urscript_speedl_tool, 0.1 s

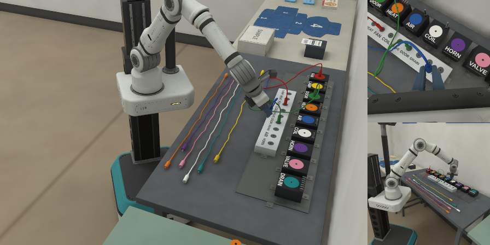R 321 823 1201, 53 84 16, 30 0 -96, 12. Base. Camera 994, 0 59 81, 100 0 0

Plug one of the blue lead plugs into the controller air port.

speedl(in_tool([-0.034, -0.006, 0.148, -0.15, 0.43, 0.20]), a=5)
rq_move(254)
set_base([0.000, 0.000, 0.00])
